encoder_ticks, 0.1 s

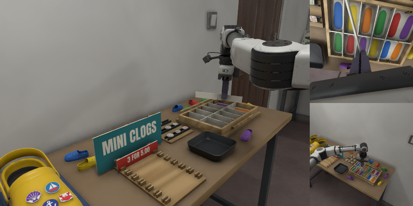R joints -1 87 82 76 -83 -97 -74, 736 -364 116, 3 0 -100, 0 -100 0, 2. Torso joints 631. Base. Camera 632 492 385, 40 -85 -33, -91 -41 -3
2037,3038,2979,2915,1100,946,1200,2,631,0,0,2048

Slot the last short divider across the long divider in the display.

2117,3028,2979,2859,1117,962,1285,0,631,0,0,2048
